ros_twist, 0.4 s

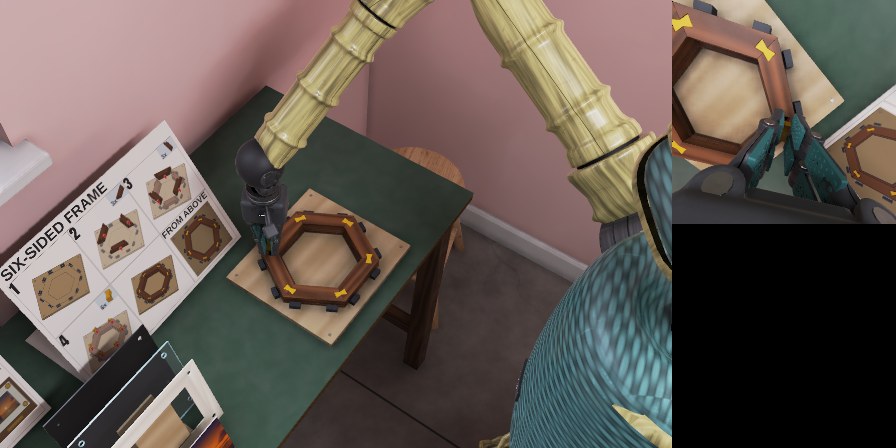R 710 -238 73, 0 0 -100, 97 25 0, 12. Base. Camera 291 537 1314, 20 -56 -81, -94 -34 0

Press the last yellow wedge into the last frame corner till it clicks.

twist: {linear: {x: -0.001, y: 0.000, z: -0.010}, angular: {x: 0.00, y: 0.00, z: 0.00}}
gripper: {position: 0.000}
cmd_vel: {linear: {x: 0.000, y: 0.000}, angular: {z: 0.000}}
